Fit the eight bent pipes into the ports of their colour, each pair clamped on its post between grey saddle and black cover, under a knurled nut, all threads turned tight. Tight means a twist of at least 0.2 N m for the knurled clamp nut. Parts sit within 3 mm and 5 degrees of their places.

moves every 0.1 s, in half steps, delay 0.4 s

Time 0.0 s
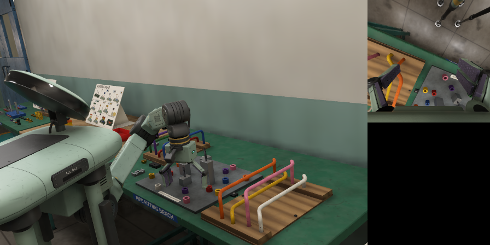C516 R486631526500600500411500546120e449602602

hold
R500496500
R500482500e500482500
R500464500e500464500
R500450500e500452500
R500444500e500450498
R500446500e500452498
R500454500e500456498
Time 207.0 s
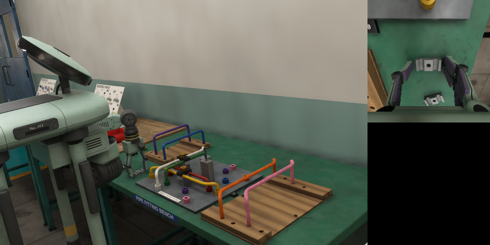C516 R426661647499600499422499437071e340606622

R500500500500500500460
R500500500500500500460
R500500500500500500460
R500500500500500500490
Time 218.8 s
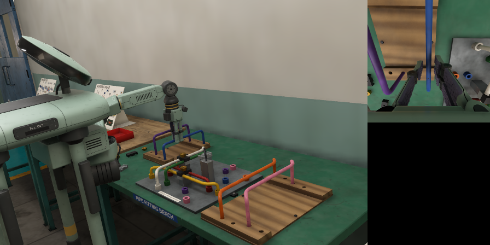C516 R473639682500600500563500422026e390590649

hold
hold
hold
hold
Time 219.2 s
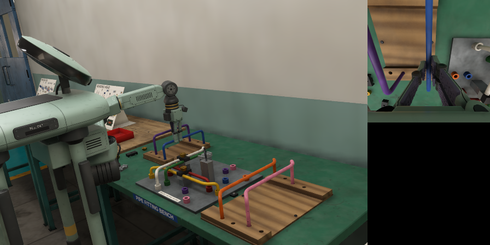C516 R473639682500600500563500422012e390590649

hold
R500488500
R500474500
R500454500
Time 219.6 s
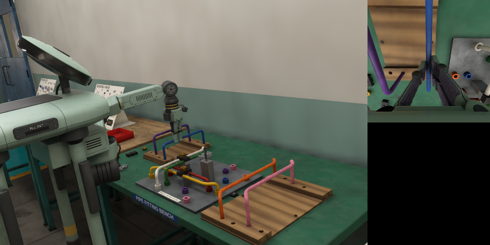C516 R473639682500600500563500422011e390590649

R502444496500502500500
R505442486500510500500
R508446475500520500500
R513458463502528500500
R517466455500534500500
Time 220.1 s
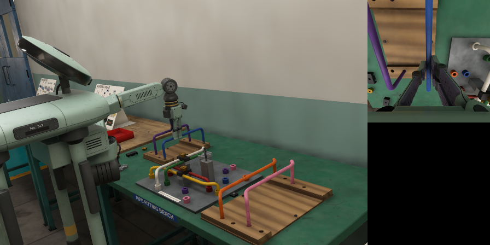C516 R473635682500600500563500422011e391588648

R518474450500538500500
R518480450500538500500
R516486449500538500500
R518488448500538500500
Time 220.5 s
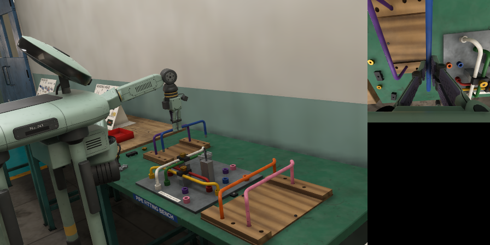C516 R475623676500600500550500414011e393583646

R518490450498538500500
R518492450498538500500
R516494451500538500500
R516494451500538500500
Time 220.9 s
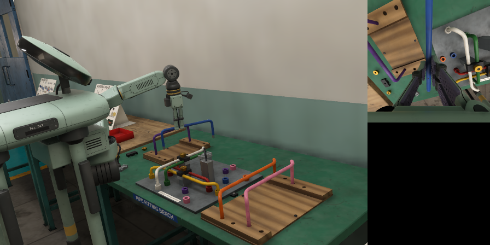C516 R479619666500600500524500403011e395582646

R518494448500538498500
R518496450498538498500
R518496448498540500500
R516498451500538500500
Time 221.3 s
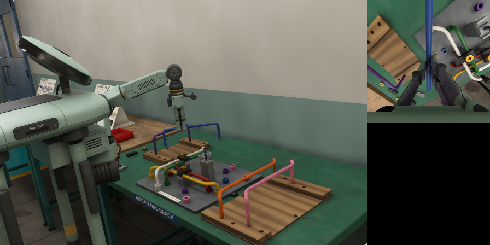C516 R482618657499600500501500400011e397583647

R518500450500536500500
R516502451500538500500
R518504448498540500500
R518506450500538498500
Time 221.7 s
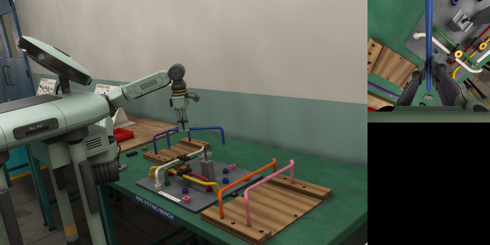C516 R487617645499600500469500405011e402584648

R518510450500536498500
R516516453500536500500
R515524457498534500500
R511534465498528500500
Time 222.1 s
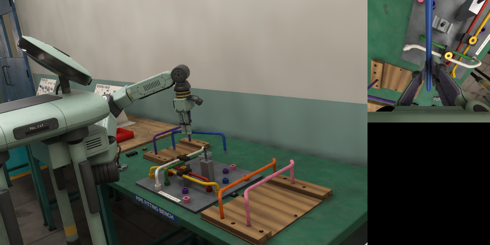C516 R490618636499600500448500415011e405585649

R506542479498518500500
R503546490
R502540498
R500526500
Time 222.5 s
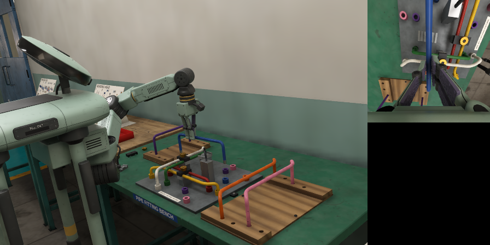C516 R494621626500600500428500431011e411588650

hold
R500502500
hold
hold
